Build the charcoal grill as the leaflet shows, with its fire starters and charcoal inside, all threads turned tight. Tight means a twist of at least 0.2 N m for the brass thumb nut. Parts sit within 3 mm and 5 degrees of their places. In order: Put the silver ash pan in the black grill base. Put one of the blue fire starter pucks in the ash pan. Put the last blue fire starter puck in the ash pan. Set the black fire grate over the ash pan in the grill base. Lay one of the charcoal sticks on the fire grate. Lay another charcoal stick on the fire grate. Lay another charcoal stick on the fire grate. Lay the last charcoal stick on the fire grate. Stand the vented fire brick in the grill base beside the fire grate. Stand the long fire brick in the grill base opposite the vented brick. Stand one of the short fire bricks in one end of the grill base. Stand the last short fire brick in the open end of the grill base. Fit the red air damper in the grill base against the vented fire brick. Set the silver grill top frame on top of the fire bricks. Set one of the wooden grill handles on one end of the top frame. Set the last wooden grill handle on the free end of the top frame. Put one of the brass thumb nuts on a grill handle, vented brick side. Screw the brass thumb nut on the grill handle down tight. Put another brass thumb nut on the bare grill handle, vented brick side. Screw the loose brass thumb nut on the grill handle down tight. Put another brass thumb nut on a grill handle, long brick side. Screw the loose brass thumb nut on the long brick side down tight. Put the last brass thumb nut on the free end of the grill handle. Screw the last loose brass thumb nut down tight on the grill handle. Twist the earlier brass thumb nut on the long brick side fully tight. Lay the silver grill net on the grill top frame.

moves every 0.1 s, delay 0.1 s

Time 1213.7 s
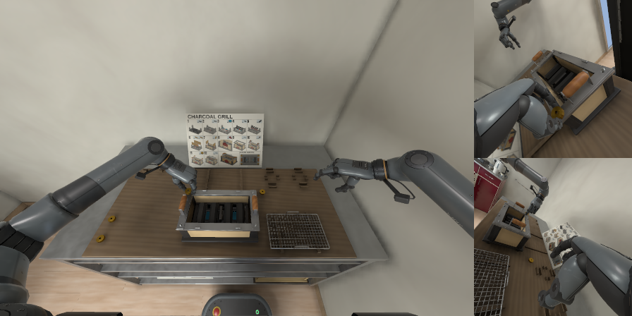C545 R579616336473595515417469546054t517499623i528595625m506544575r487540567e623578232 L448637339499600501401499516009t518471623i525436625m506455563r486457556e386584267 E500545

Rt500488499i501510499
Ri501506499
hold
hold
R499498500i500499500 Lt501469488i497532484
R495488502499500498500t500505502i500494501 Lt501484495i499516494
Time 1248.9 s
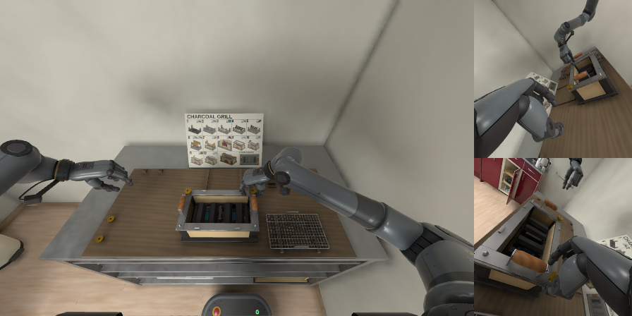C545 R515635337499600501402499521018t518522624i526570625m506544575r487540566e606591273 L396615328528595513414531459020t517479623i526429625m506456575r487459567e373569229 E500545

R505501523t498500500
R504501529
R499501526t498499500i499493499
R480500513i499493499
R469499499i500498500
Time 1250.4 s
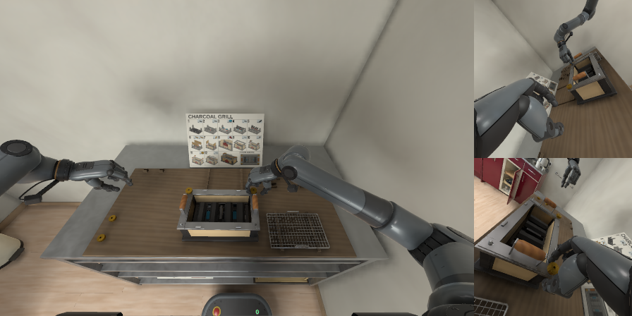C545 R518635342499600501402498521020t518523624i526576626m506544575r487540566e604591276 L396615328528595513414531459020t517479623i526429625m506456575r487459567e373569229 E500545

R480500514i499493499
R468499499t500499500i500498500
R480499485
R495499477i500501500
R499500473
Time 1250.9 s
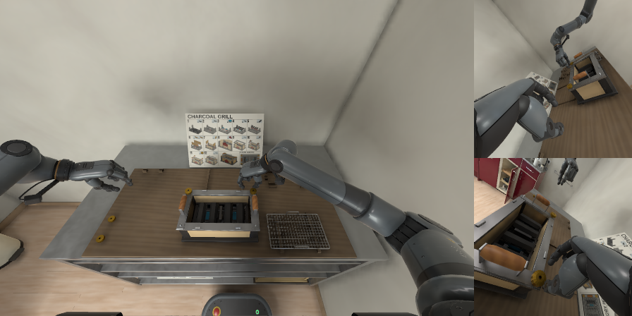C545 R510635343500600501402499521020t510520623i526569625m506544575r487540566e600592278 L396616328528595513414531459020t517479623i526429625m506456575r487459567e373569228 E500545

R500500474t508503500
R507500484t511509500
R512499499t508510499
R509500512t502504500
R504501517t498500500
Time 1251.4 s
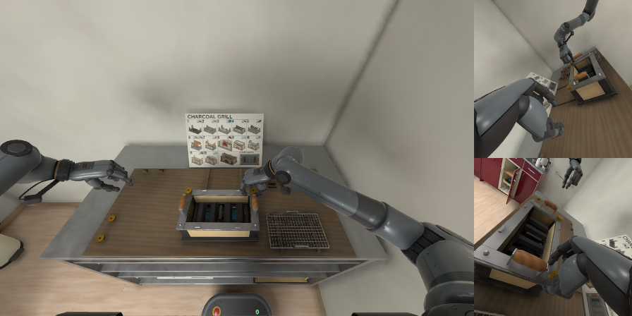C545 R514635338499600501402499521017t520524623i526570625m506544575r487540566e604592276 L396615328528595513414531459020t517479623i526429625m506456575r487459567e373569230 E500545

R502501511
Rt497499500
hold
Rt500499500
hold
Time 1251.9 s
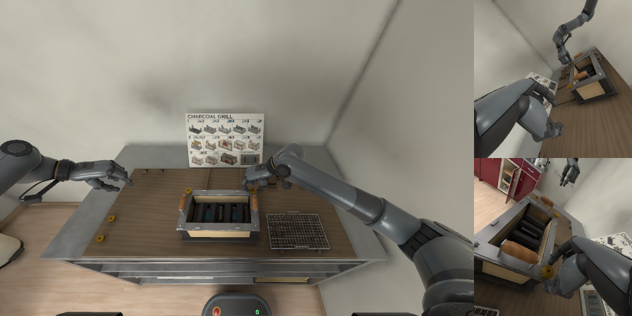C545 R514635342499600501402499521018t516523623i526570625m506544575r487540566e602592277 L396615328527595513414531459020t517479623i526429625m506456575r487459567e373569229 E500545

hold
hold
hold
R501499499
R501499499
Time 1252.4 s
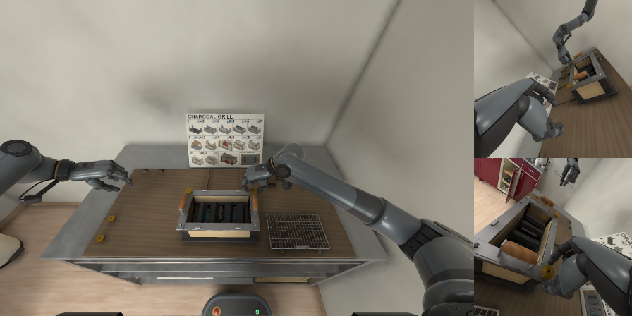C545 R514635341499600501402499521018t517522623i526570625m506544575r487540566e602591276 L396615328527595513414530459020t517479623i526429625m506456575r487459567e373569229 E500545

hold
hold
R500500491
R502499483
R510499485
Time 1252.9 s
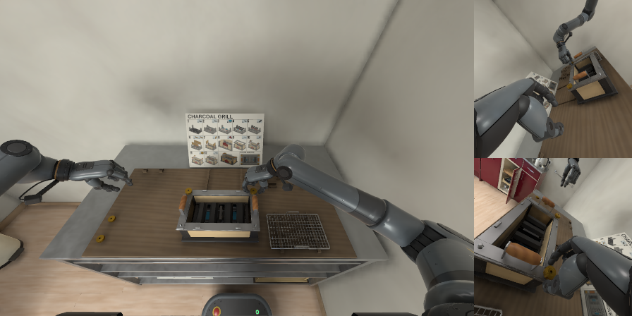C545 R515635338499600501402499521018t517522623i526570625m506544575r487540566e604591274 L396615328528595513414530459020t517479623i526429625m506456575r487459567e373569229 E500545

R516499494
R511500507
R502500519
R501500528
R502501530
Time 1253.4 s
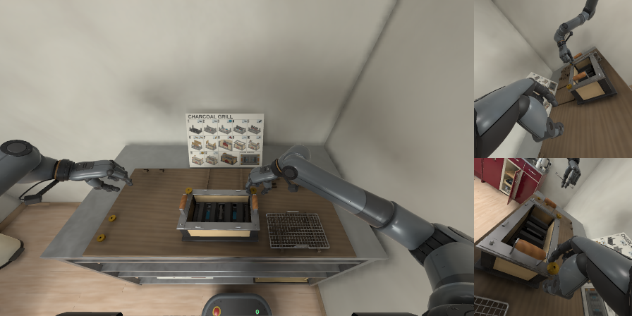C545 R518635342499600501402499520022t517522623i526577626m506544575r487540566e605590276 L396615328528595513414531459020t517479623i526429625m506456575r487459567e373569230 E500545

R487501519i499491499
R470500505
R476499489i500499500
R491499479i500501500
R498499474t501501500e512499488
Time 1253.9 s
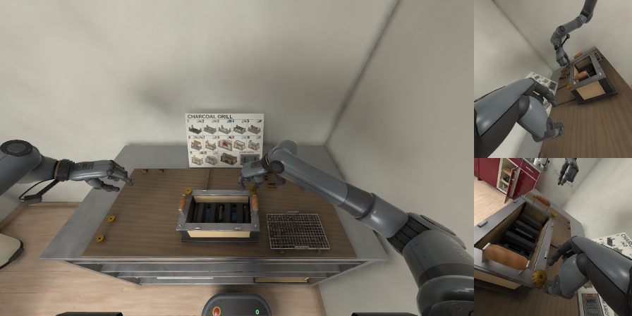C545 R511635343500600501402499521021t512519623i526569625m506544575r487540566e600592279 L396616328528595513414531459020t517479623i526429625m506456575r487459567e373569229 E500545

R500499473t506504500
R514500480t508509500
R529499493500500500500t506510500
R523500509t501503500
R508501521t499499500
